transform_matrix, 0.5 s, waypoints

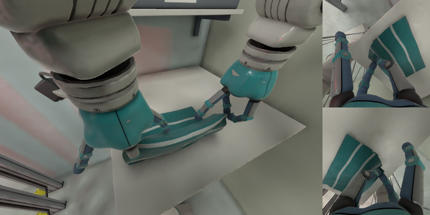R 339 -194 107, 11 -5 -99, -99 -12 -11, 0, tips 0 5 119, 75 0 121, 0 18 119, -76 0 121. L 266 36 113, 10 2 -99, 92 39 10, 0, tips 0 6 125, 83 0 119, 0 -7 125, -75 0 122. Base. Head -6 42. Camera 159 -9 297, 74 -8 -67, -10 -99 0
right matrix: 0.115 -0.987 0.115 0.339 -0.992 -0.120 -0.045 -0.194 0.059 -0.108 -0.992 0.107; gripper: 0.000; thumb: 0.000 0.005 0.119; index: 0.075 0.000 0.121; middle: 0.000 0.018 0.119; ring: -0.076 0.000 0.121
left matrix: -0.386 0.917 0.103 0.266 0.922 0.386 0.022 0.036 -0.020 0.104 -0.994 0.113; gripper: 0.000; thumb: 0.000 0.006 0.125; index: 0.083 0.000 0.119; middle: 0.000 -0.007 0.125; ring: -0.075 0.000 0.122
base: 0.000 0.000 0.000
head: -0.104 0.734

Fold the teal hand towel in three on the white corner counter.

right matrix: 0.113 -0.984 0.135 0.389 -0.991 -0.121 -0.050 -0.182 0.066 -0.128 -0.990 0.089; thumb: 0.000 0.024 0.103; index: 0.075 0.000 0.122; middle: 0.000 -0.009 0.102; ring: -0.076 0.000 0.122
left matrix: -0.386 0.915 0.121 0.320 0.922 0.385 0.026 0.051 -0.023 0.122 -0.992 0.097; thumb: 0.000 -0.025 0.100; index: 0.084 0.000 0.118; middle: 0.000 0.033 0.087
